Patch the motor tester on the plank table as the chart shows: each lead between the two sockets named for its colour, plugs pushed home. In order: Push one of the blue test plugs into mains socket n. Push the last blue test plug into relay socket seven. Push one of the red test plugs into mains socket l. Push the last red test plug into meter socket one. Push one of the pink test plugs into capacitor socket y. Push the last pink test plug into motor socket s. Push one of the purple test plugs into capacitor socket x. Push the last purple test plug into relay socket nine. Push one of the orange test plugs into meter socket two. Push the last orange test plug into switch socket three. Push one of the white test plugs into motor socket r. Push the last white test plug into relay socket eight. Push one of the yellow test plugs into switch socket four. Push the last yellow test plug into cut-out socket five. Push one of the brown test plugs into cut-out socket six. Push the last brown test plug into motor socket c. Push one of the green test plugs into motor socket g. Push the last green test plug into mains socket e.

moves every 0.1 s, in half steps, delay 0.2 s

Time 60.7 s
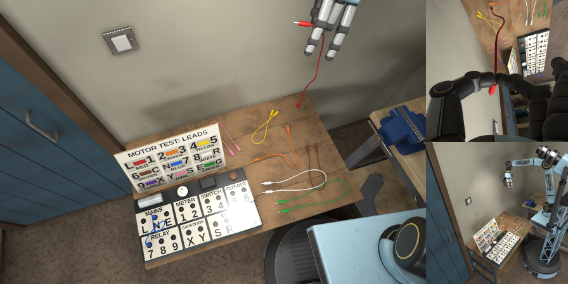C565 R566637402473596494494492401000t500485658i530602673m500506662r470602673e638561304

R497496499500510496500
R491496493499510494500
R486498485499512494500
R479500477497514495500
R473500467497516495500
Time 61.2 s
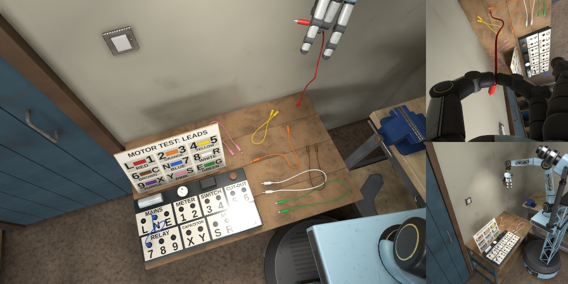C565 R566636402477597495486492401000t500485658i530602673m500506662r470602673e635561303

R465502458499518494500t500505497i500498501m500492495r500498501
R458504449497520495500i500496502m500491494r500496502
R451502441497522495500t500506497i500495503m500490494r500495502
R446506432496526493500i500495502m500489493r500495502
R437508421496528493500t500507496i500496502m500488492r500496502
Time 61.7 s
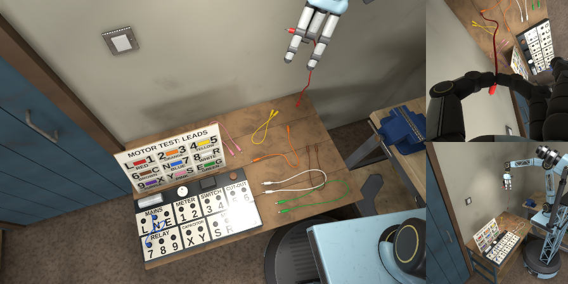C565 R557636392481598496469490405000t500485658i530601673m500506662r470601673e630558296

R430508414496528493500
R426510407497530495500
R419512399497532495500i500499500
R415510393496534493500r500499500
R413512394496534493500
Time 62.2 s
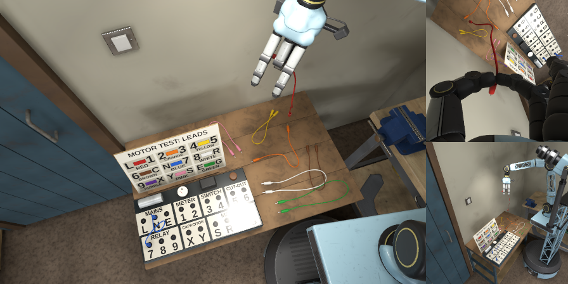C565 R539639371487599497445490417000t500485658i530595676m500506661r470595676e622555284

R416512394497534495500
R416512394498536497500
R416512394498536497500
R419512399497532495500
R423512402497532495500
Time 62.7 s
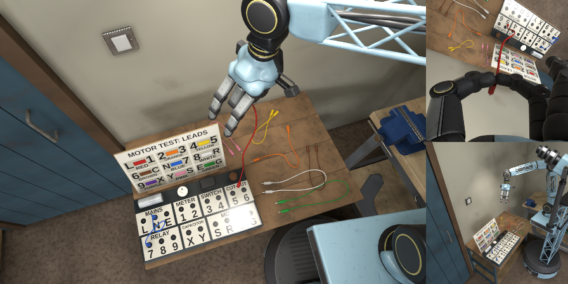C565 R516642342492600499420493440000t500485658i530595676m500506661r470594676e616554279

R426516407498532497500
R431518413499530498500
R439520422499526498500
R444522431499524498500
R452524440499522498500
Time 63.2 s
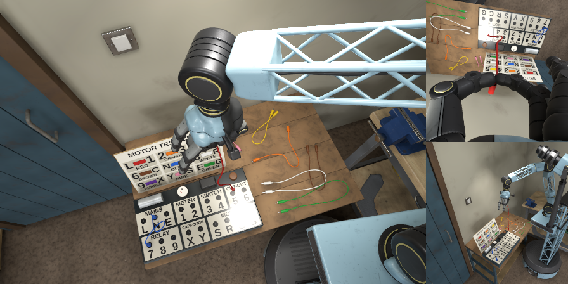C565 R494646316497600500406497467000t500485658i530595676m500506661r470594676e606556285

R459528447499522498500
R467530457499518498500
R474530464500516500500
R483534475498514501500
R490536483498512501500
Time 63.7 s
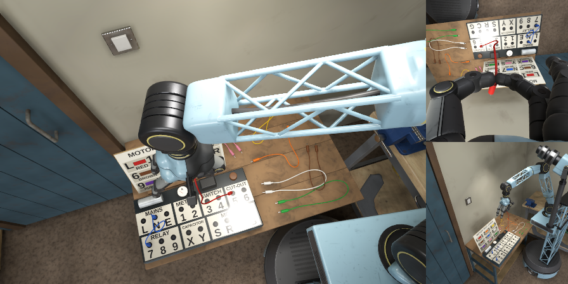C565 R482654300500600500401500488000t500485658i530595676m500506661r470594676e595560291

R493540492498510501500t500506497m500490494
R489544497498508501500
R473548502496510505500t500505498m500491495
R451556508492514507500t500504498i500501500m500493496r500502499
R432564511487516510500i500504499r500504498e449540554
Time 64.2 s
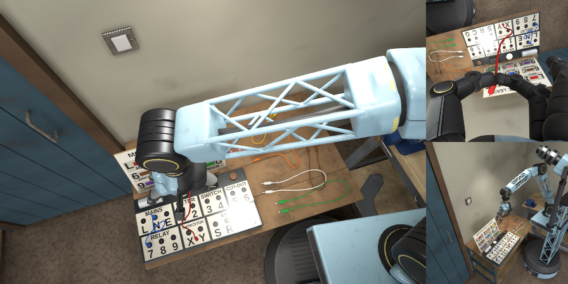C565 R478664296500600499400500499000t500485658i530595676m500506662r470594676e589563294

R421572508484518512500t500505497i500503499m500492495r500503499e444548562
R419582504479520515500i500501500m500491494r500501500
R418592500475520520500t500506497i500498501m500490494r500499501
R419600497471520522500t500507496m500489493r500498501
R422600495468520521500m500488492r500498501
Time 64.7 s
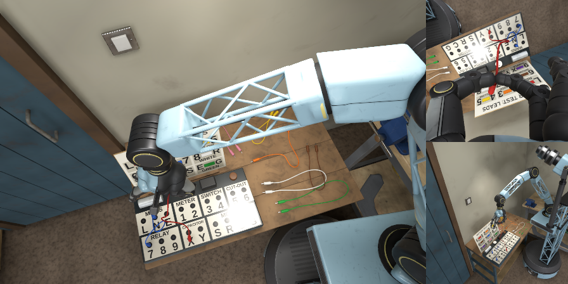C565 R459683298491599487401493515000t500485659i530598675m500506662r470598675e574574308

R420590487467518520500i500498500
R415578479469516519500
R414576472471514517500i500499500r500499500
R415584467474512515500
R418594465478512513500e432590520
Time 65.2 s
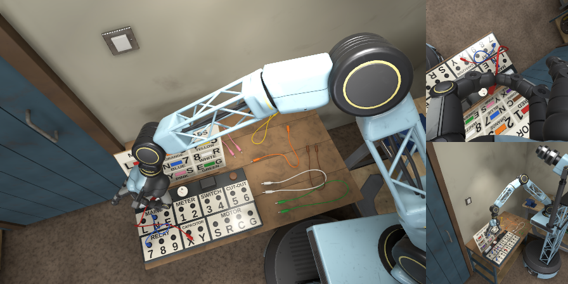C565 R437708295471589464408484535000t500486658i530594676m500506662r470596676e560595327

R424602462479510512500e427582495
R427606464481508511500e427584488
R431608471483508510500e429590487
R443600478485508509500e446592500
R460588487488506507500
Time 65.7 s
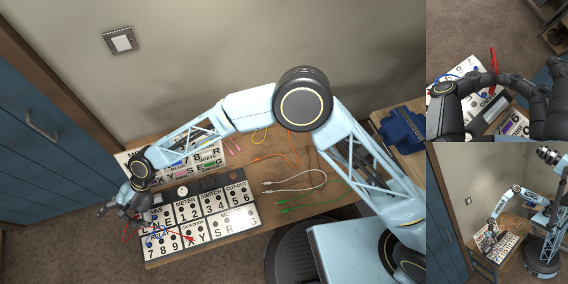C565 R415734285459576450413484547000t500486658i530595676m500506662r470595676e541620330

R481574504491504505500
R499562514496504505500
R509544518m500489493
R510530513t500505497m500491495r500499501
R507516508t500504498i500502499m500493496r500502499
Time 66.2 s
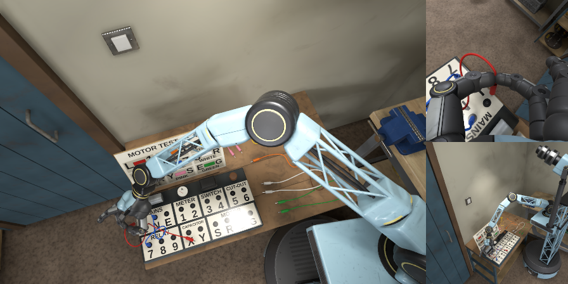C565 R405757283453569445416485552000t500486658i530595676m500506662r470595676e532642333

Ri500504498r500504498
Ri500506498r500506497
Ri500505498
Ri500504498r500504498
hold
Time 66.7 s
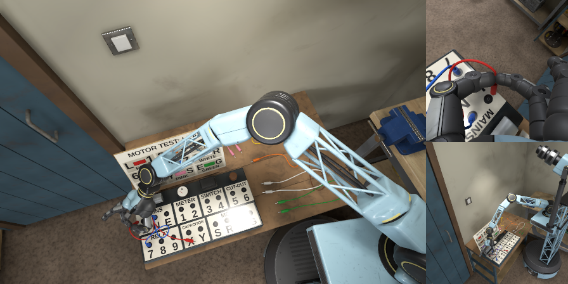C565 R407762285453569445416484553000t500485659i530598675m500506662r470598675e533646336

R500498500r500502499
hold
R500498500
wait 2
R503502501
R507506500
R512514500
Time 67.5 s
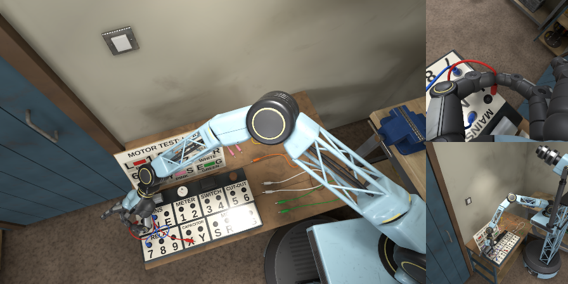C565 R407761285453569445416484553000t500485659i530602673m500506662r470602673e532645336

R514520501
R510522501
R505520501
R501518502
R500512504
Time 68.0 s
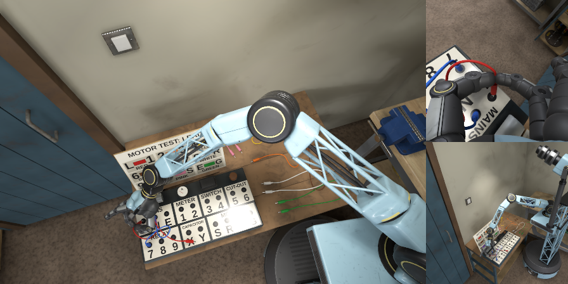C565 R409765285453569445416484553000t500485659i530602673m500506662r470602673e533648338

R503504510
R508498516i500499500m500492495r500499501
R511498522t500505497i500497502m500491495r500497502
R510500524t500506497i500495502m500490494r500495503
R510502524t500506496i500495503m500489493r500495502
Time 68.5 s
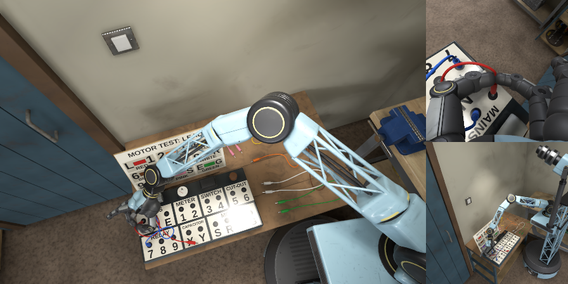C565 R410767286453569445416484553000t500485659i530602673m500506662r470602673e534649339

R510506524t500507496i500496502
R508512516i500497501m500488493r500497501
R503516510i500498501
R502512503
hold
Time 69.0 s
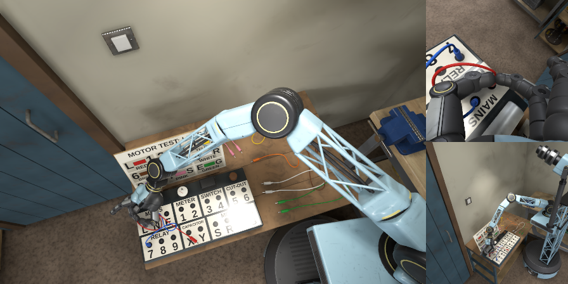C565 R412767291452569445416484553000t500485659i530596676m500506661r470596675e536649341

hold
hold
hold
hold
R501512502
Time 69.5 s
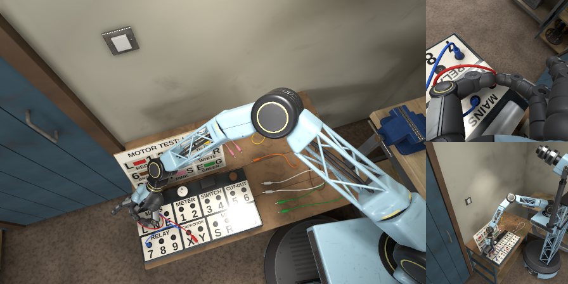C565 R412767292452569445416484553000t500485659i530595676m500506661r470595676e536649341

R500516500
R500522500
R500530500
R499530498
R498526497
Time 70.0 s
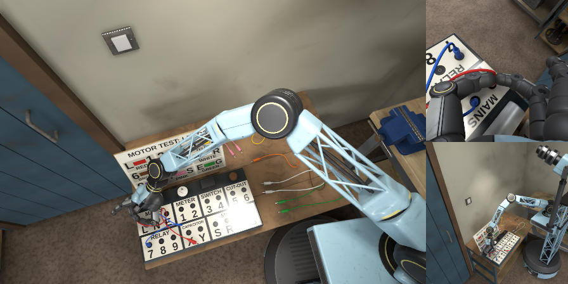C565 R412768291452569445416484553000t500485658i530595676m500506661r470595676e536650341

R499526494
R499526494
R499524494
hold
hold
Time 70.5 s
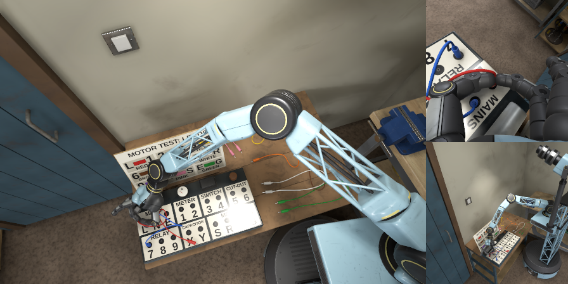C565 R412769291452569445417484553000t500485657i530595676m500506659r470595676e535651341

Rt500506498i500502499m500490496r500501500
R499520494t500501499i500513493m500499498r500512494
R499516494t500494501i500524485m500510501r500523487
R500510496t500491502i500522486m500515502r500522486
R500500496t500490502i500516489m500516503r500519486
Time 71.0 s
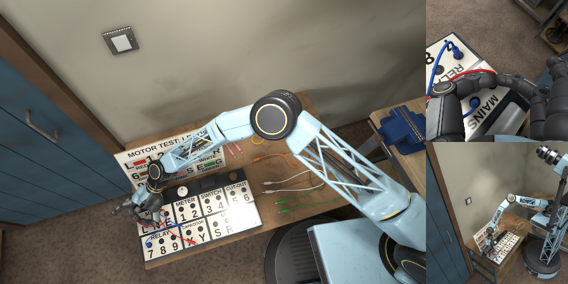C565 R412769291452569445417484553000t500485657i530598675m500507659r470598675e535651341

R502488499t500490502i500510492
R508474509t500493501i500506495m500503500r500508493
R519466519t500495500r500504497
R536454530
R552446536
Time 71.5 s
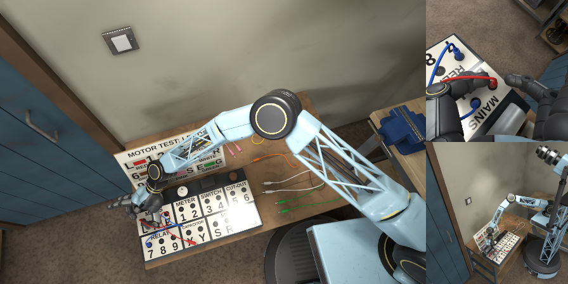C565 R412768291453569445416484553025t500475658i530623658m500523660r470623658e536649341

R566438540t500501500
R569436533499502494500t500503500
R563438511498510480500e536410486
R553442487498518466500t500503500e512398451
R545454473500526458500e491398424
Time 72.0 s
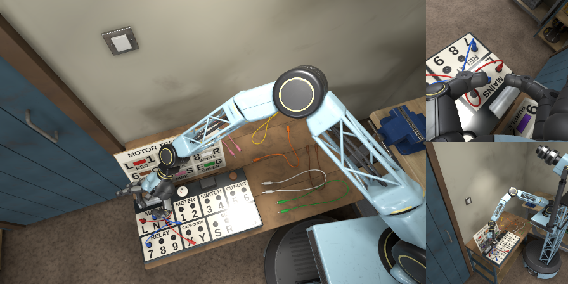C565 R427753300452569446417485554026t500473658i530624657m500522660r470625657e550633348

R542474468503530454500e473404400
R539488465503532451500e461416384
R536500462504534453500e458436387
R538514463508536455500e461458404
R539524465511536456500e463476419
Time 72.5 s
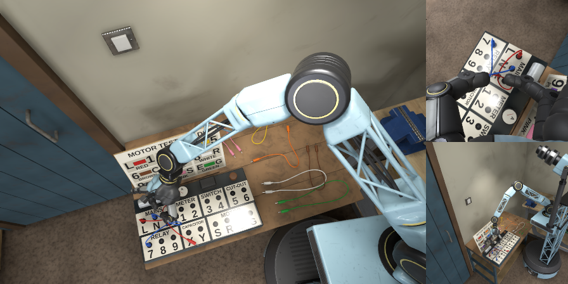C565 R440743294469584455433514573023t500476658i530624657m500522660r470625657e548608328

R537528464512536458500e463488427
R537530461516538460500e465492430
R538528463517540462500e465496430
R538528463518540464500e460500417
R537530464521538464500e457502405
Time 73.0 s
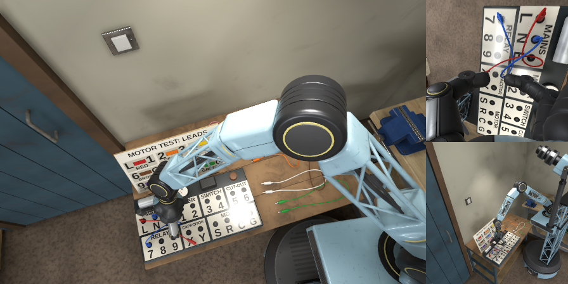C565 R451750285491595470471526592023t500476658i530624657m500522660r470625657e539601308

R536530462522538466500e455506398
R538530463523540468500e458514399
R538532463527540467500e460520398
R535530465526536470500e462524406
R526520473520526479500
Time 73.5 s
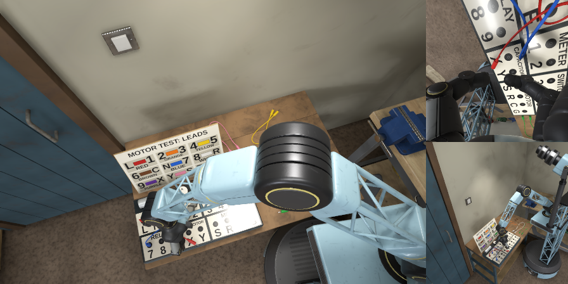C565 R462757276514598486515512598023t500476658i530624657m500522660r470625657e529602285

R516514484513516487500
R506506494
R502502496503502498500
hold
R500498500
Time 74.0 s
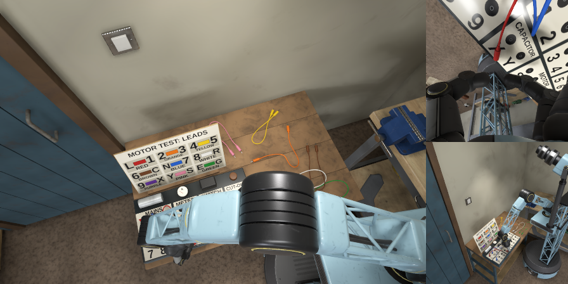C565 R468762270528596496537493593023t500476658i530624657m500522660r470625657e522607269

R497502502499500503500
R488510507502502511500
R479520512504504519500
R467532520506508529500
R464542522506508534500
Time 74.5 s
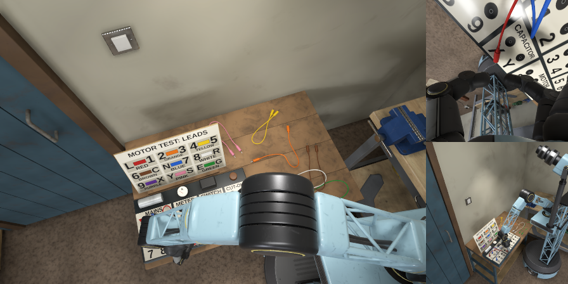C565 R467763271526597497538493592023t500476658i530624657m500522660r470625657e522606269

R476542514504506523500
R491536505502504511500t500501500m500498500
R498524501t500504500m500495500
R501510502
R500502500t500504500m500495500
